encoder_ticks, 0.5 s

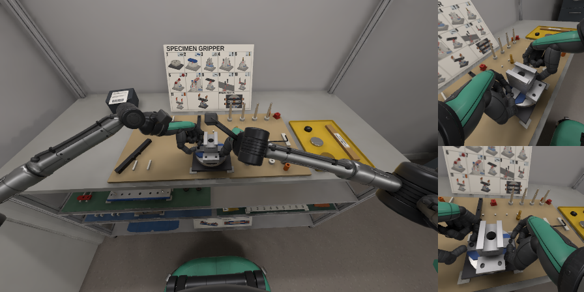R joints 62 42 -70 128 22 -87 112, 476 -41 73, 21 40 -89, 89 -45 0, 4, tips 17 33 107, 18 61 108, 6 43 72, -10 40 64, -21 39 58. L joints 57 49 -55 110 79 -57 22, 477 49 74, -26 -38 -89, -82 57 0, 3, tips 17 -34 106, 18 -61 108, 7 -43 71, -10 -40 63, -22 -40 57. Torso joints 227. Base. Head -3 40. Camera 147 -4 456, 67 -4 -74, -5 -100 1
2749,2529,1246,3504,2298,1060,3318,4,17,33,107,18,61,108,6,43,72,-10,40,64,-21,39,58,2692,2606,1426,3295,2947,1405,2294,3,17,-34,106,18,-61,108,7,-43,71,-10,-40,63,-22,-40,57,227,0,0,2048,2014,2501

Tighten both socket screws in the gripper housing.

2784,2634,1244,3482,2465,1321,3067,4,17,33,107,18,61,107,6,44,74,-10,40,66,-21,39,59,2620,2616,1453,3425,2635,1375,2699,4,17,-33,106,17,-60,107,7,-43,74,-10,-40,66,-21,-39,59,227,0,0,2048,2014,2501
